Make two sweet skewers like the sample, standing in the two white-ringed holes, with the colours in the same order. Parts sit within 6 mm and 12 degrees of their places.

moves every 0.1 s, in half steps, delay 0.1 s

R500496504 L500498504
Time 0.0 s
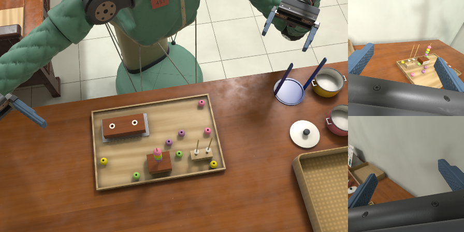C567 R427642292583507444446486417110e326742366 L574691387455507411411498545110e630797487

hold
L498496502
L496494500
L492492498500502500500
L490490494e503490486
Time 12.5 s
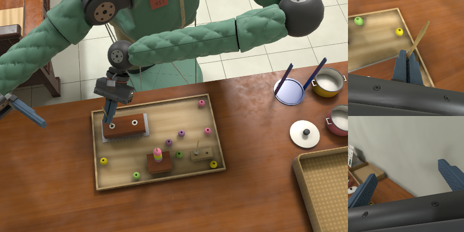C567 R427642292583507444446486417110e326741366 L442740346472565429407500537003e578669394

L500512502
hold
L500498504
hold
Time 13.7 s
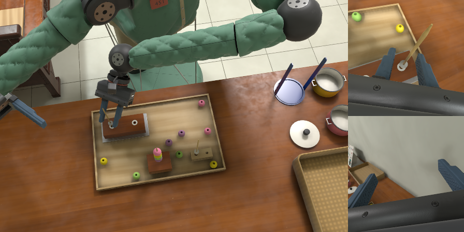C567 R427642292583507444446486417110e326741366 L442742346472565429407500537038e578671394

L518496537e510496506
L532498559e523492513
L547500574500498500500e533498517
L559504566500496500500e545504520
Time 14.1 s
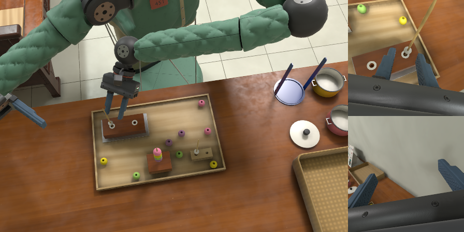C567 R427642292583507444446486417110e326741366 L447743355472565429407500537038e582669396

L566506543500494500500e551508522
L577512515500494498500e559510528
L586512492500492498500e567512533
L593514474500492500500e574514541
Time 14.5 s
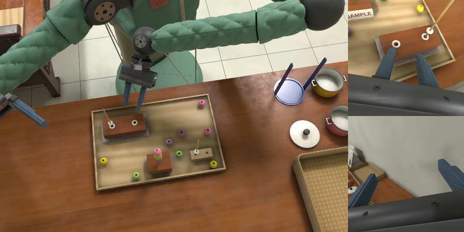C567 R427642292583507444446486417110e326741366 L462745361475565428406501533038e593670401

L599514466502492500500e578514547
L600512462502492500500e576514549
L600512458500494500500e572514551
L596512458500494500500e566516549
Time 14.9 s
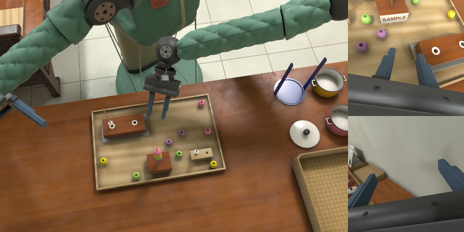C567 R427642292583507444446486417110e326741366 L485748352479565427404500527038e614672415

L588510460500494500500e554516544
L571508469e539510534
L547504480500498500500
L524500491
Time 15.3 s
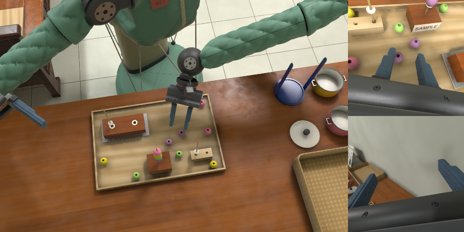C567 R427642292583507444446486417110e326741366 L500751346481565427403500525038e623674422

hold
hold
hold
L500512498500498498500
L500528492
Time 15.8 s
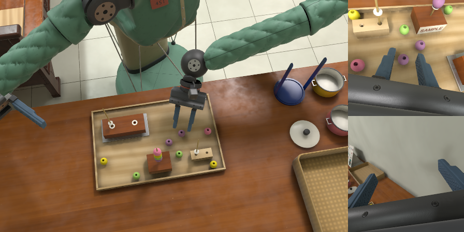C567 R427642292583507444446486417110e326741366 L502751345481565427403500524038e625675424

L498536490e489532478
L498532492e491528482
L500518498e494520488
hold
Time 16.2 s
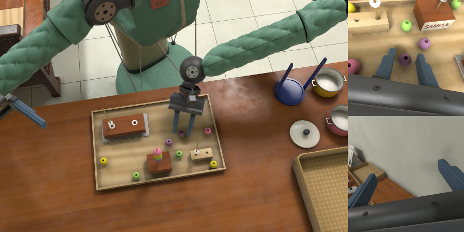C567 R427642292583507444446486417110e326741366 L501758342483566427403501524038e623680421

L500496502
L500498502
hold
hold
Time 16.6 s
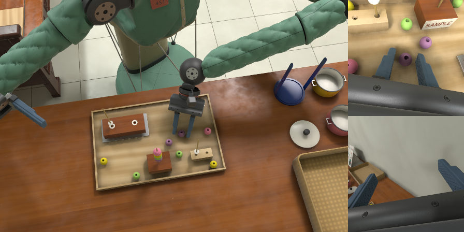C567 R427642292583507444446486417110e326741366 L501759342483566427403501524038e623681420

hold
L502498502
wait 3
L500496504500500500482
hold
hold
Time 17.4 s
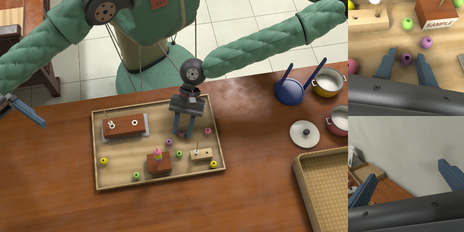C567 R427642292583507444446486417110e326741366 L501759342483566427403501524034e624681420

L500498502
L494492502
L482482505
L462466510498502500500e471478479
